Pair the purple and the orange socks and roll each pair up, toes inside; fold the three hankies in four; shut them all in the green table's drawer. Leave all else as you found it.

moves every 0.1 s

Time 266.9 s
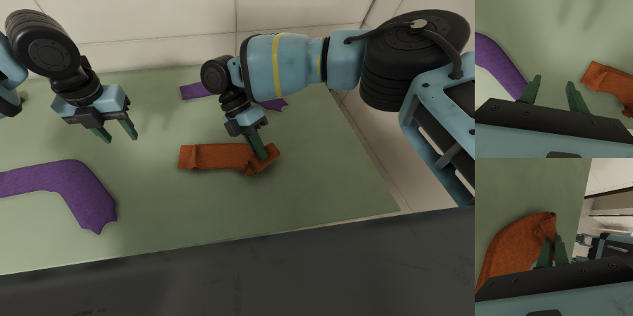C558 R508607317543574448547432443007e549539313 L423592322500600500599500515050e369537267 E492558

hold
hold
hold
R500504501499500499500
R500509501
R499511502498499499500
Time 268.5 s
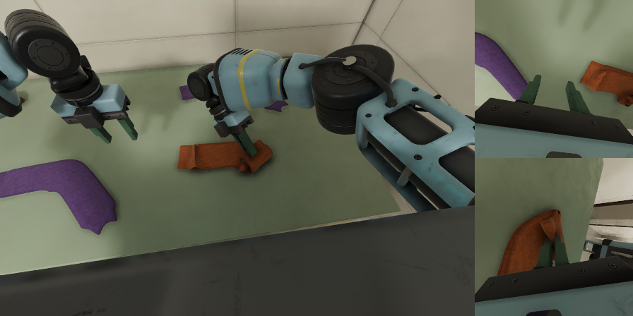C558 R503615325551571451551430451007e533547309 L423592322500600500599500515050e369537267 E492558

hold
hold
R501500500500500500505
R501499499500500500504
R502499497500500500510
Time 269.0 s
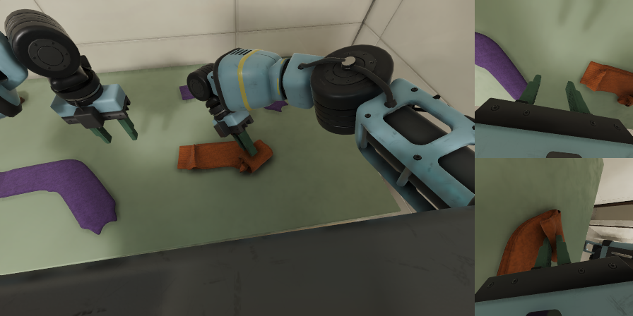C558 R503615325551571451551430451012e533547309 L423592322500600500599500515050e369537267 E492558

R502498498
R501496500
R497491503
R492487507
R490485509
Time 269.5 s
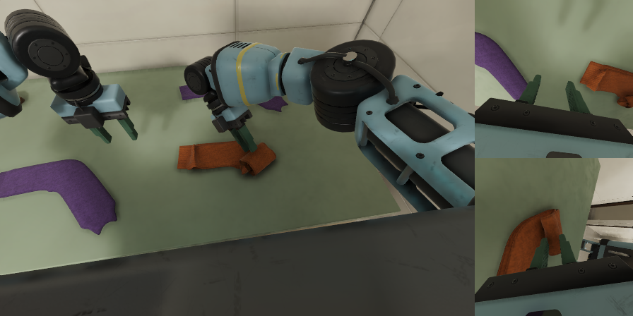C558 R501610326551571451551430451022e532546309 L423592322500600500599500515050e369537267 E492558

R491485508500500501504e486491496
R496487505504499505500
R500490501509499509503
R504492497511499511500
R506492495511499512504
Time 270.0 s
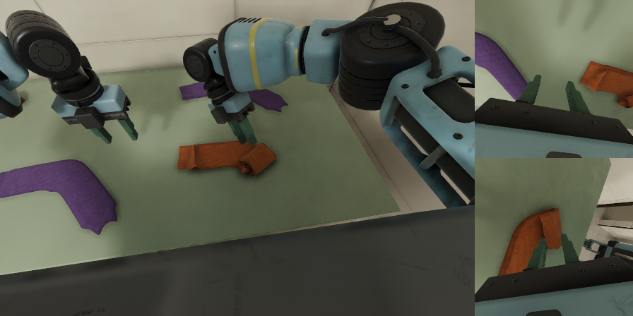C558 R500604327542583462560444444033e539536311 L423592322500600500599500515050e369538267 E492558

R507492493511498513500
R507493492511498513503
R508494491510499512500
R508495492510499512504
R507497493510498512500
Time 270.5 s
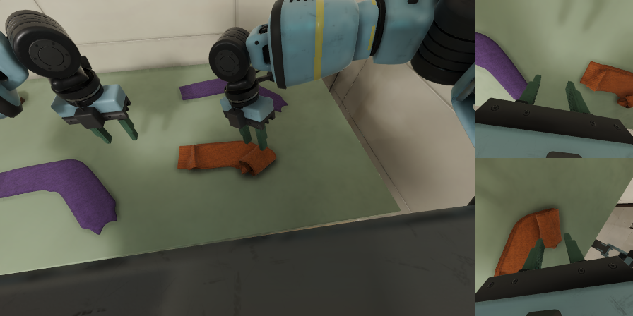C558 R504601323521596481572472437040e561527312 L423592322500600500599500515050e369538267 E492558

R505499493510498512500e532489495
R504500494510499512500
R503500496510499511505
R502500497509499511500
R502501496509499511500
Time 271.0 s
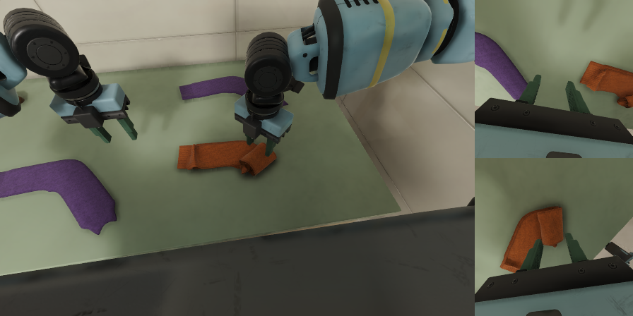C558 R506600320500600500576499436045e577523309 L423592322500600500599500515050e369537267 E492558

R502502496509499512500
R502502497509498512505
R501502497509498511500
R501502497509499511500
R500502497509499512500
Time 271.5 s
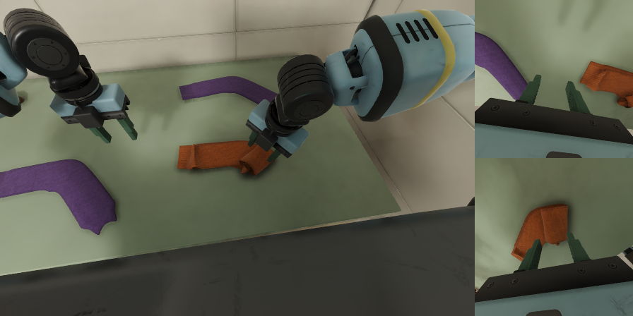C558 R507601318479596516575527440050e591525305 L423592322500600500599500515050e369537267 E492558

R500502498509499512505
R500503498509499512500e521509490
R500504498509499511500
hold
R499501499502500502500
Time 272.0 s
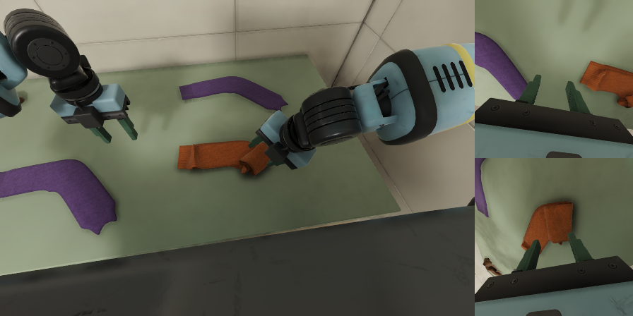C558 R507602318463589529570546446055e600531300 L423592322500600500599500515050e369537267 E492558

R499500500
hold
hold
hold
R506508499500505500494
R511516497500510501489
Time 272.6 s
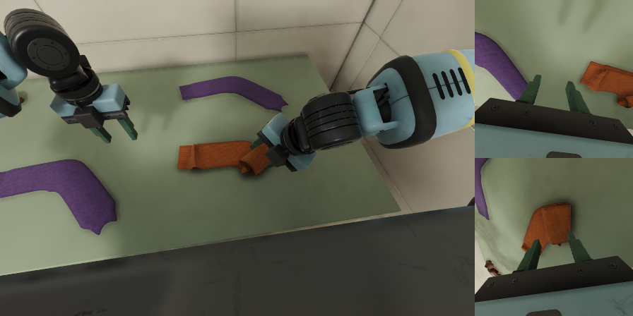C558 R508605317465588531567547442046e601532300 L423592322500600500599500515050e369537267 E492558

R510519497500512501500
R507517499500512500500
R503516500500508500500
R500515501
R498513502
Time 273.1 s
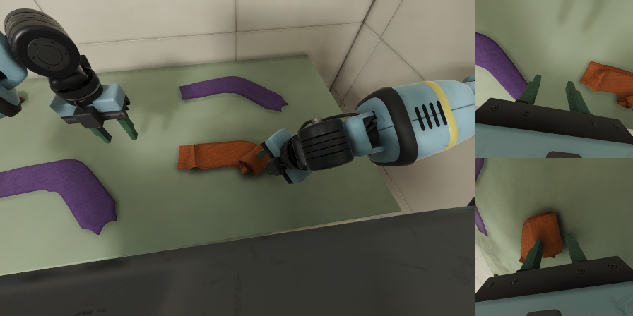C558 R511614317469588535558547433044e601540300 L423592322500600500599500515050e369537267 E492558

R497511503
R498507503
hold
hold
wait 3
R500501500
